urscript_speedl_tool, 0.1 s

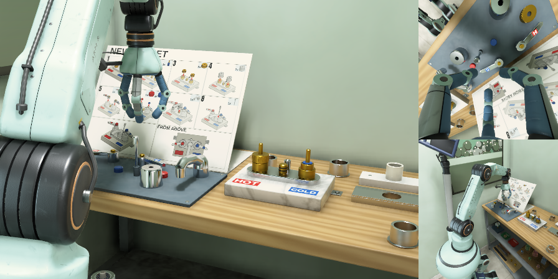R -146 252 1132, 1 100 -1, 9 1 100, 45, tips 0 -30 146, 27 16 146, -26 16 146. Base. Camera 387, 0 26 96, 100 -1 0

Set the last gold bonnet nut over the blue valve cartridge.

speedl(in_tool([0.163, 0.074, 0.085, 0.01, 0.03, -1.86]), a=5)
rq_move(174)
set_thumb([0.000, 0.000, 0.000])
set_index([0.000, 0.000, 0.000])
set_middle([0.000, 0.000, 0.000])
set_base([0.000, 0.000, 0.00])
